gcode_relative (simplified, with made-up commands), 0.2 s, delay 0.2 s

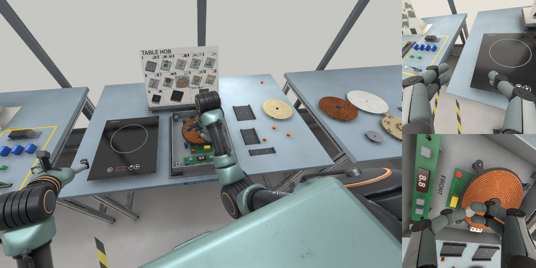R 527 -198 959, 17 0 -99, 98 14 17, 7, tips 0 -13 129, 12 10 131, -12 10 130. L 511 296 1064, 80 13 -59, -2 -97 -24, 73, tips 0 46 146, 12 -45 147, -12 -44 146. Base. Head -22 52. Camera 122 -26 1537, 57 -23 -79, -37 -93 0

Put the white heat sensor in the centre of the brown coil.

T1 G91 G1 X20.0 Y-3.6 Z-4.2 A0.1 B2.5 C1.6 S0.0
